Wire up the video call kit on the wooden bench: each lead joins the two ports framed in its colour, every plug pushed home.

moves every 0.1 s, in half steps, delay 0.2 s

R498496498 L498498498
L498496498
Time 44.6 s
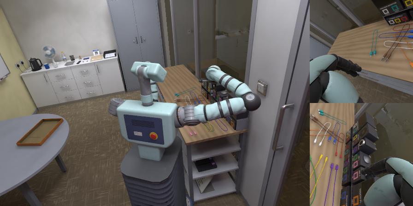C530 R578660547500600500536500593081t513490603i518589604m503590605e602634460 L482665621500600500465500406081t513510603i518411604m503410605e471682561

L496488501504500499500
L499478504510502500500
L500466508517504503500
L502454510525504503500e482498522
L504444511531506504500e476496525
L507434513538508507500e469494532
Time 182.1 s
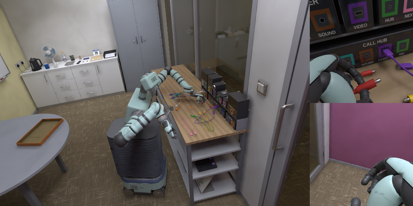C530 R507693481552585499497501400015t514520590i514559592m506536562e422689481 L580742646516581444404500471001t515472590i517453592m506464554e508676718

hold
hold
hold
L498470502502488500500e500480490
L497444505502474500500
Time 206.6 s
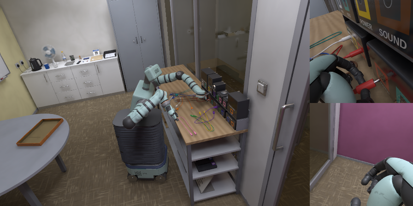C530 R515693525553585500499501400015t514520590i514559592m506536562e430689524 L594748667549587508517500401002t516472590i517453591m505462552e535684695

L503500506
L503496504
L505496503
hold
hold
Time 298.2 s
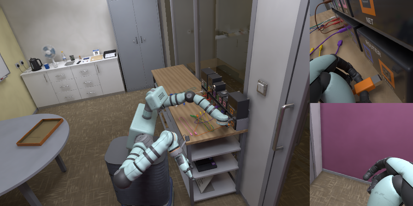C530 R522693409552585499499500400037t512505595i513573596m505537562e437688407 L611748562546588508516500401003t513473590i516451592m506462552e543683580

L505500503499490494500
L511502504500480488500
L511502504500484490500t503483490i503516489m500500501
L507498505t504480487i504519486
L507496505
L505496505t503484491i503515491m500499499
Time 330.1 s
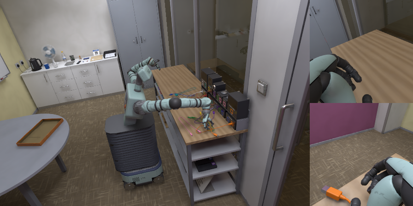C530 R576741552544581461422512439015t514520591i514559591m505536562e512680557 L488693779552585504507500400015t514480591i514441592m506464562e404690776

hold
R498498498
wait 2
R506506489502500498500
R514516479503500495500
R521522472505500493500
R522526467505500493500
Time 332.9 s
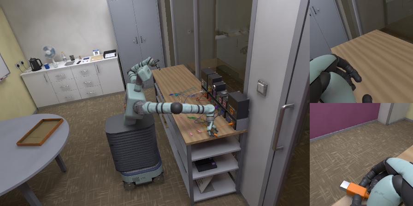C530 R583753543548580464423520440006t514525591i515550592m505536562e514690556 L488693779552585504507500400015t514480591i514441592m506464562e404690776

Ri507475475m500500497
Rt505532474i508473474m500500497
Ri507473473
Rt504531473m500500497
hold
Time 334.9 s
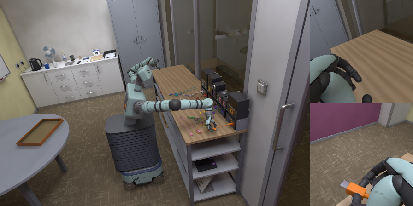C530 R582741546550580466426519436005t515526591i515549592m505538551e511682554 L488693779552585504507500400015t514480591i514441592m506464562e404690776

R543448535493442505500
R548442540493440505500t501519489i504482487
R548440540493440503500t502522486i505480484
R548440540492442501500t503525483i506478481
R547444536492442500500t504527481i506476478
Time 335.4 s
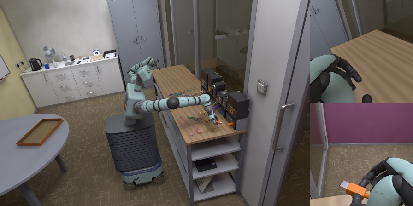C530 R592730555556582489466511406005t515526591i515549592m505538552e508677553 L488693779552585504507500400015t514480591i514441592m506464562e404690776

R545450534492442500500t505529478i507474475
R541472523492454500500t506531474i508472471
R537496511496470499500t505531474
R529506505500484498500
R521508502
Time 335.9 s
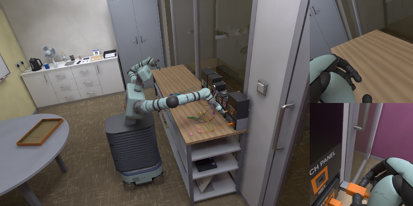C530 R605718565555583512518502402004t515527591i515550592m505538552e508675554 L488693779552585504507500400015t514480591i514441592m506464562e404690776

Rt504529476i507472472
Rt504526480i507474476m500500499
R498498498500500498500t503522484i506476480m500501498
R498498498t502519488i505479484
Rt501515491i504482488
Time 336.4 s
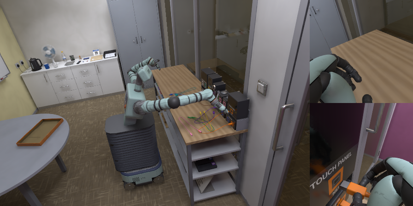C530 R610719566554583515525502403004t515528591i515550592m505538552e510677555 L488693779552585504507500400015t514480591i514441592m506464562e404690776

Rm500500501
hold
R500496500500504500500
R506498501498512500500
R511500502498514500500
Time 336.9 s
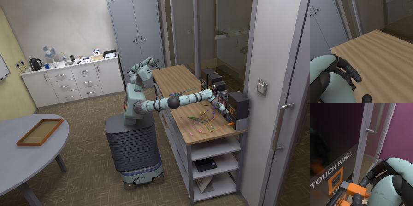C530 R610720566555582515525501403005t514527591i515549592m505539551e510677555 L488693779552585504507500400015t514480591i514441592m506464562e404690776

R509498502498508500500
R506498501m500499501
R506496499
R504496499
Rt504519489i505481485
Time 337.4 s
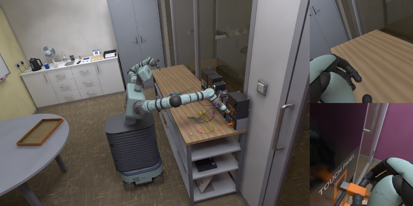C530 R613720566555583510517500402005t514526591i515549592m505538552e513679561 L488693779552585504507500400015t514480591i514441592m506464562e404690776

Rt505522487i506478482
Rt505525484i506476479
Rt506528480i507474475
hold
R503498504t505526482i506475477
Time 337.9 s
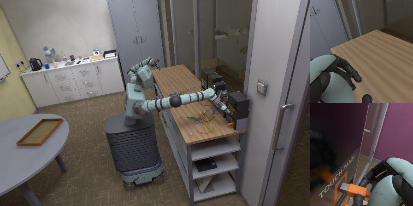C530 R613720566555583510517500401004t513527590i515550592m505538552e514679562 L488693779552585504507500400015t514480591i514441592m506464562e404690776

R503500506t505523485i506477480
R503500506t505522487i505478482
R503500504t506520488i505479483
Ri504480484
Rt506519489
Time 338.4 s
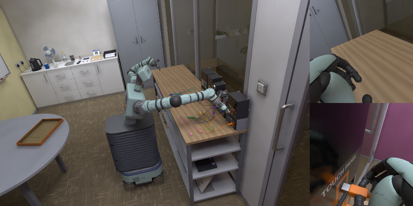C530 R614720566555583510517500401004t511527591i515550592m505538552e514679562 L488693779552585504507500400015t514480591i514441592m506464562e404690776

Ri505481485
Rt506518490i504481485
Ri504481486
hold
R498498502t507527482i507475477m500500501
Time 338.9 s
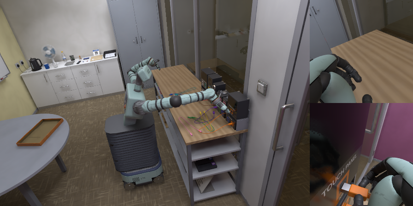C530 R614720566555583510517500401004t512527591i515550592m505538552e514679562 L488693779552585504507500400015t514480591i514441592m506464562e404690776

R494496499t507531476i508473471
R491496498t507532475i508472470
R489496496t506531476i508472472
R487494496t504527480i507474476m500501498
R487494494t503523484i506476480
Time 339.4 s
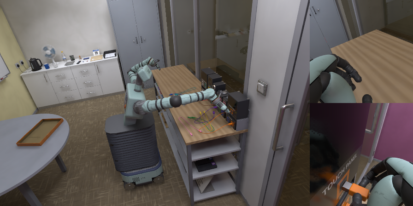C530 R613720567555583510517500402004t515527591i515550592m505538553e514679562 L488693779552585504507500400015t514480591i514441592m506464562e404690776

R489496496t502520487i505479484
Rt501517490i504482487
hold
hold
Rm500499501
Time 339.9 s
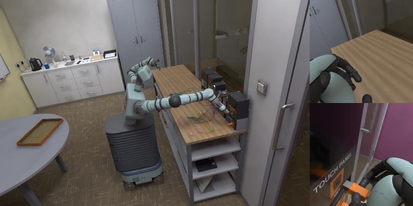C530 R611720566555583510517500402004t516527592i515550592m505539551e512678559 L488693779552585504507500400015t514480591i514441592m506464562e404690776

hold
hold
R502496498500494500500
R508494499498486502500
R510494498498488502500
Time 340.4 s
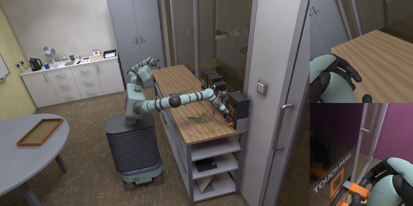C530 R611720566555583510518500402004t516527592i515549592m505538552e512678559 L488693779552585504507500400015t514480591i514441592m506464562e404690776

R506496499500494502500
R504496501
R504496501
R502498500
hold
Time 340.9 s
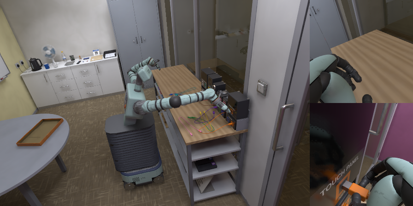C530 R614719566553584514525500403004t516527592i515549592m505538552e513679560 L488693779552585504507500400015t514480591i514441592m506464562e404690776

hold
hold
hold
R502496502502502498500t501516491i504483488
R505496503501504496500t501515492i503484490
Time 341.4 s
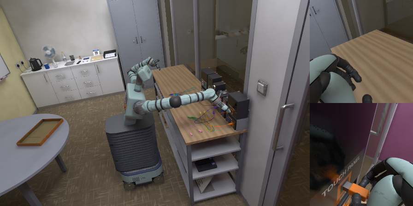C530 R614720566553584514525500403004t515527592i515549592m505538552e513679561 L488693779552585504507500400015t514480591i514441592m506464562e404690776

R507498507t501517491i504482488
R512498510500504498500t502519489i504481486
R512496510t503521487i505479484
R512498510t504522486i505478483
R512498510t504524484i505477481
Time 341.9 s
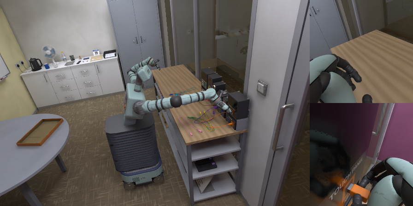C530 R616719567555583512521500402004t514527592i515550592m505538552e515680563 L488693779552585504507500400015t514480591i514441592m506464562e404690776

R512498510i506476480
R508498509
hold
hold
hold
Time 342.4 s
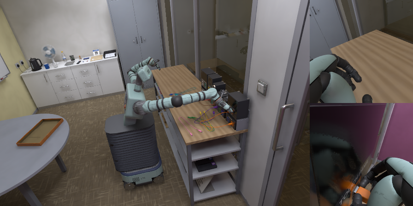C530 R619719568555582512521500402004t514527591i515550592m505538552e517682567 L488693779552585504507500400015t514480591i514441592m506464562e404690776

hold
R499496504t504521487i505479484
R496496501t501509496i502490495
R496496499t500499500i500500501
Ri500501500
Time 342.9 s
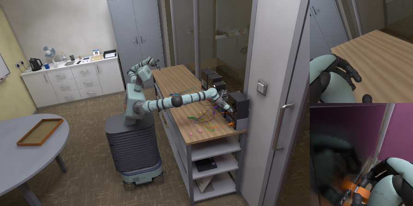C530 R619719568555582512522500402004t514527592i515550592m505538552e517682567 L488693779552585504507500400015t514480591i514441592m506464562e404690776

R487498498500502500500t500498500i500502500
R479502498t500498499i500503499
R475502495502504500500t499495499i499504499
R472500493t500497500
R473500495500504500500t500499500i499503500m500499504
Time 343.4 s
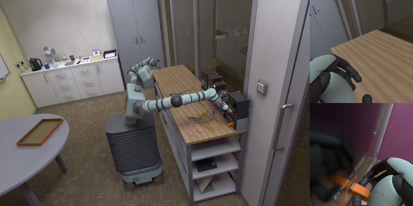C530 R616720567556582511520500402008t514524591i515553592m505538552e515680564 L488693779552585504507500400015t514480591i514441592m506464562e404690776

R475500497t501501500i500501500m500499505
R483500497m500500505
Rm500500505
Rm500500505
R498496498
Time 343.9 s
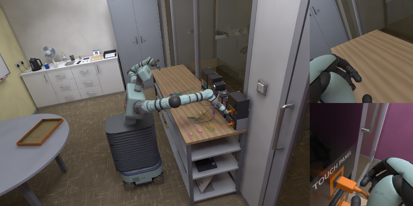C530 R611721566556582510518500402011t514523591i514556592m505537557e512678559 L488693779552585504507500400015t514480591i514441592m506464562e404690776

Rm500500502
Rm500500501
Rt500505500i501494500
R500496500
R502496502i500494500
Ri500496499
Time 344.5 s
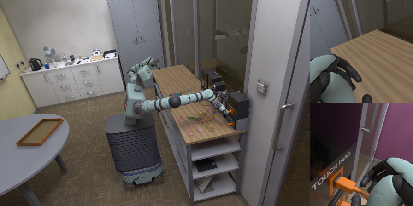C530 R611721566556582510518500402007t514525591i515553592m505537562e512678559 L488693779552585504507500400015t514480591i514441592m506464562e404690776

hold
R498496498t500498499i500499499
Rt501510494i502488493m500500499
Rt503522485i505478483m500500497
Rt505528479i505474475
Rt504526481i502474477m500500497
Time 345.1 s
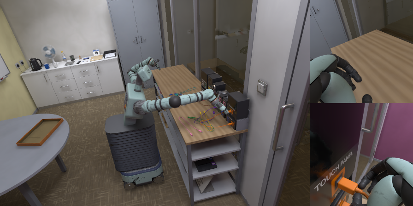C530 R612721566556582510518500402002t515528590i517548591m505537562e512678559 L488693779552585504507500400015t514480591i514441592m506464562e404690776

R499494504t505523483i505475479m500500497
R501496506t505520486i505477482
R505496507t504517489i504479486m500500497
R510496510t504514492i504482489
Rt503510495i503486492m500500498
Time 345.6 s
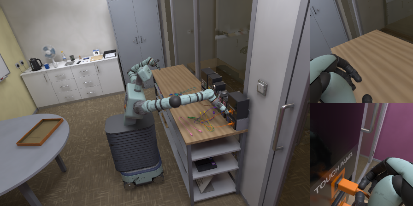C530 R612721566556582510517500401000t513531590i515548592m506537557e513678560 L488693779552585504507500400015t514480591i514441592m506464562e404690776

R508498509t503507497i502488494m500500498
Rt503505498i502489495
Rt503503499i501491496m500501498
Rt503502499i499491496m500501499
Ri500492496m500500501
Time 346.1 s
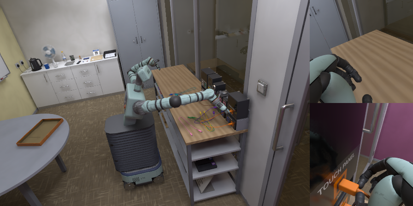C530 R613720566556582510517500401000t512531590i518549594m506537554e514679561 L488693779552585504507500400015t514480591i514441592m506464562e404690776

Rt503501500i500494497
R501498506t503497501i500500498m500499504
R498498502t503492502i499508498m500500506
R498496498t503490502i499510499m500501506
R493486497t503490502i499509499m500500505
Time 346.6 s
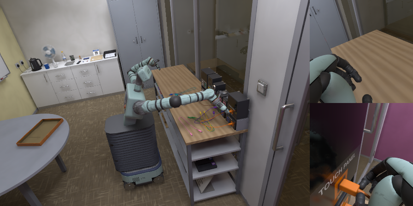C530 R613720566556582510518500402001t511530589i515549593m506537555e514679561 L488693779552585504507500400015t514480591i514441592m506464562e404690776

R483472495i500504500
R470460493t500498500i500501500
R460456491t500501500
R445462488
R426474486
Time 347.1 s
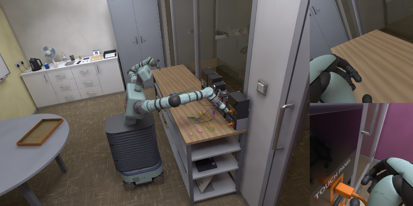C530 R610715566556582510518500402016t514519591i514559592m506537562e511676558 L488693779552585504507500400015t514480591i514441592m506464562e404690776

R412486488500498500500
R407494491502492500500
R416502508506480497500
R437508532509462494500
R456510549511452492500
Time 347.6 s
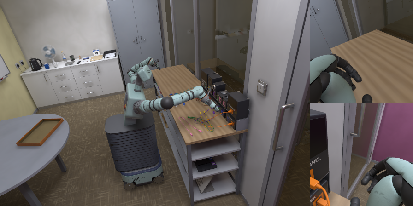C530 R590710563557581512521500402015t514520591i514559592m506537562e496670542 L488693779552585504507500400015t514480591i514441592m506464562e404690776

R468510555513448492500
R471510560513446492500
R472510566513446492500
R469510573512446490500
R466512578512448488500
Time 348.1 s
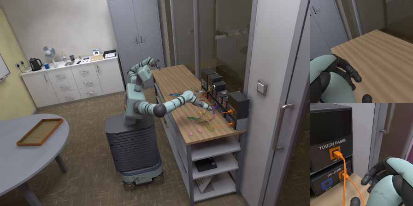C530 R578713577551575543560505420015t514520591i514559592m506537562e483676529 L488693779552585504507500400015t514480591i514441592m506464562e404690776

R463514584512448488500
R463516586512446490500
R464514588510446490500e516498509
R462514589508448490500e525494516
R466512578507456493500e530496519
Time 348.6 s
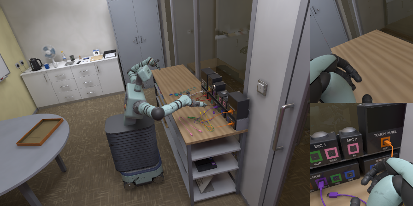C530 R568716600530564570591503459015t514520591i514559592m506537562e481679527 L488693779552585504507500400015t514480591i514441592m506464562e404690776

R474508558505466495500
R484506536504478497500
R494502513502492498500
R496498503
hold
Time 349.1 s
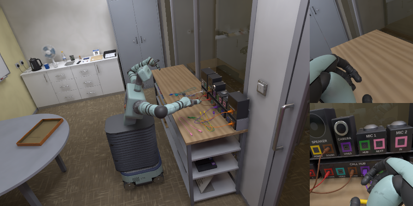C530 R560720618507560580600498493015t514520591i514559592m506537562e486678530 L488693779552585504507500400015t514480591i514441592m506464562e404690776

hold
B501501504
B503506517
B506512534
B508517548
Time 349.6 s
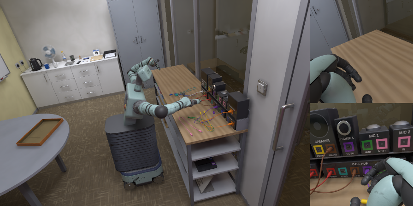C530 R560720619506559580600497494015t514520591i514559592m506537562e487678531 L487693779552585504508500400015t514480591i514441592m506464562e404690776

B510520558
B510522563
B510521561
B509518553
B507514541
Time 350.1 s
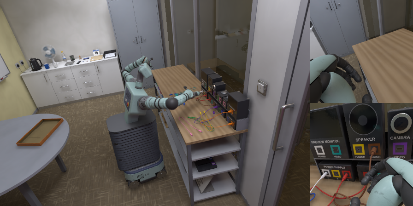C530 R564720659491560580599498513015t514520591i514559592m506537562e509678558 L463693803550585513526500404015t514480591i514441592m506464562e381690783

B504508524
hold
hold
hold
hold
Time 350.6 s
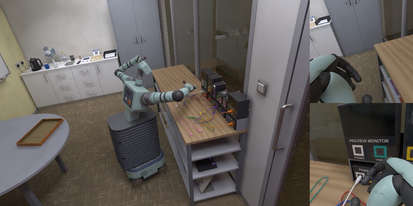C530 R562720687481560578597497525015t514520591i514559592m506537562e520679579 L443694816548585520538499408015t514480591i514441592m506464562e365690786

hold
R464496495
R434496486
R451496487
hold
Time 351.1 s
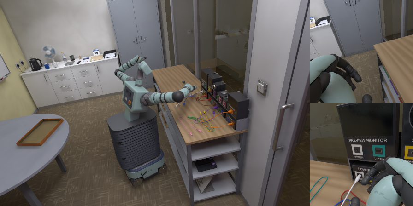C530 R561720686481560578597498525015t514520591i514559592m506537562e519679577 L444693816548585520538500408015t514480591i514441592m506464562e365690786

hold
hold
hold
hold
R496496499
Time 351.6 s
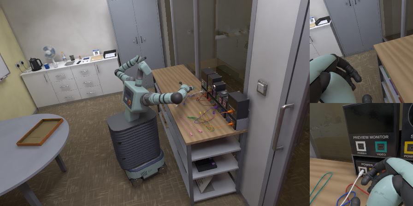C530 R554720684481559578597498525015t514520591i514559592m506537562e517680575 L444693816548585520538500408015t514480591i514441592m506464562e365690786

hold
hold
hold
B498503500
B490510500
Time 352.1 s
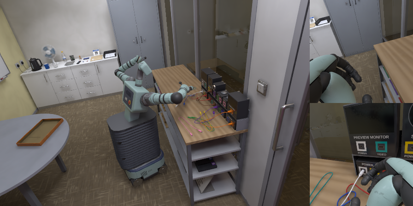C530 R553720684481559578597497525015t514520591i514559592m506537562e517680575 L444693815548585520538500408015t514480591i514441592m506464562e365690786

B480521499
B471531498
B465538498
B462541499
B462541498
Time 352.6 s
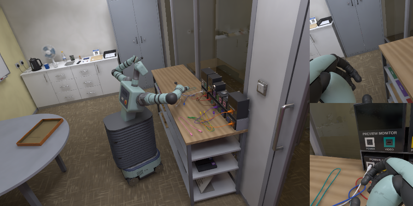C530 R540720688481559578597497525015t514520591i514559592m506537562e506680578 L431693819548585520538500408015t514480591i514441592m506464562e354691789

B465537498
B471531499
B479522499
B490511499
hold
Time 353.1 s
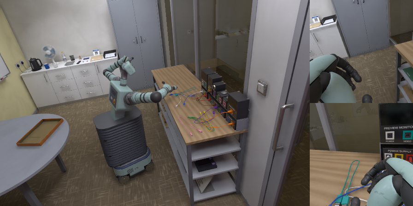C530 R513719697482560578597497524015t514520591i514559592m506537562e479680587 L405693829549585519537499407015t514480591i514441592m506464562e328690799

hold
hold
hold
hold
hold
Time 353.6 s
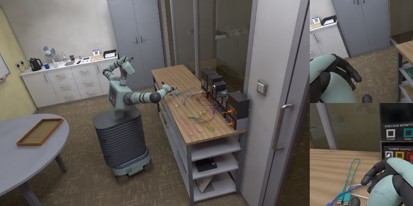C530 R513720697482559578597498524015t514520591i514559592m506537562e475680588 L405693829548586519537500407015t514480591i514441592m506464562e325690801

hold
hold
R500496500
R507490507504498497500
R520486521509494496500
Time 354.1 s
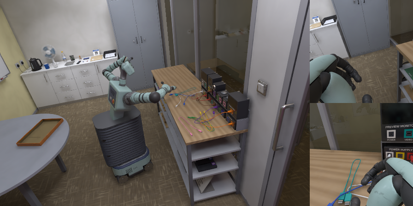C530 R512720697482559578597498524015t514520591i514559592m506537562e475680588 L404693829548585519537500407015t514480591i514441592m506464562e325690801

R535480534513488495500
R547476544517484493500e536492548
R553472553519480490500
R552470559520472486500
R547470564519466484500e547498585
